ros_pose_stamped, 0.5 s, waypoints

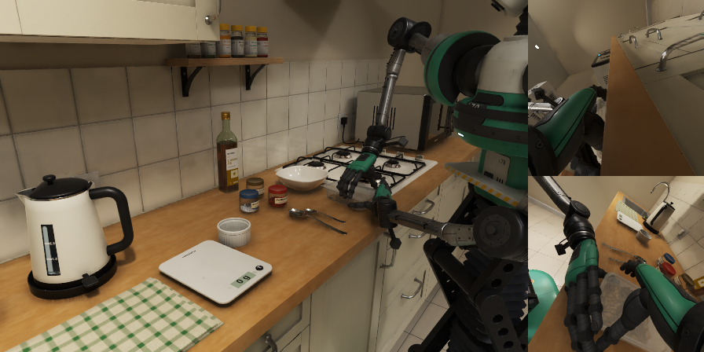R 207 -333 953, 0 17 -99, 82 56 9, 96, tips 15 -29 113, 21 121 115, 4 122 116, -13 122 112, -28 118 91. L 200 -331 924, 41 -85 -32, 85 48 -19, 96, tips 0 10 120, 22 -99 125, 4 -137 114, -16 -139 103, -39 -125 83. Camera 603 745 1385, -6 -95 -32, -100 7 -1
right_pose: {position: {x: 0.2069, y: -0.3326, z: 0.9531}, orientation: {x: -0.463, y: -0.882, z: -0.074, w: 0.042}}
right_gripper: {position: 0.0960}
right_thumb: {thumb_x: 0.0146, thumb_y: -0.0294, thumb_z: 0.1127}
right_index: {index_x: 0.0211, index_y: 0.1208, index_z: 0.1147}
right_middle: {middle_x: 0.0039, middle_y: 0.1215, middle_z: 0.1158}
right_ring: {ring_x: -0.0129, ring_y: 0.1217, ring_z: 0.1118}
right_little: {little_x: -0.0284, little_y: 0.1181, little_z: 0.0913}
left_pose: {position: {x: 0.1997, y: -0.3305, z: 0.9241}, orientation: {x: 0.362, y: 0.729, z: -0.358, w: 0.457}}
left_gripper: {position: 0.0960}
left_thumb: {thumb_x: 0.0000, thumb_y: 0.0099, thumb_z: 0.1199}
left_index: {index_x: 0.0216, index_y: -0.0993, index_z: 0.1246}
left_middle: {middle_x: 0.0043, middle_y: -0.1374, middle_z: 0.1141}
left_ring: {ring_x: -0.0163, ring_y: -0.1392, ring_z: 0.1030}
left_little: {little_x: -0.0386, little_y: -0.1248, little_z: 0.0835}

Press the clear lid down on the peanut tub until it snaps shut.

right_pose: {position: {x: 0.2103, y: -0.3370, z: 0.9748}, orientation: {x: -0.463, y: -0.882, z: -0.074, w: 0.047}}
right_thumb: {thumb_x: 0.0146, thumb_y: -0.0274, thumb_z: 0.1137}
right_middle: {middle_x: 0.0039, middle_y: 0.1218, middle_z: 0.1155}
right_ring: {ring_x: -0.0128, ring_y: 0.1214, ring_z: 0.1125}
right_little: {little_x: -0.0280, little_y: 0.1183, little_z: 0.0910}
left_pose: {position: {x: 0.1998, y: -0.3304, z: 0.9244}, orientation: {x: 0.362, y: 0.729, z: -0.358, w: 0.457}}
left_thumb: {thumb_x: 0.0000, thumb_y: 0.0088, thumb_z: 0.1203}
left_index: {index_x: 0.0214, index_y: -0.0974, index_z: 0.1251}
left_middle: {middle_x: 0.0049, middle_y: -0.1371, middle_z: 0.1143}
left_ring: {ring_x: -0.0162, ring_y: -0.1390, ring_z: 0.1038}
left_little: {little_x: -0.0387, little_y: -0.1249, little_z: 0.0835}
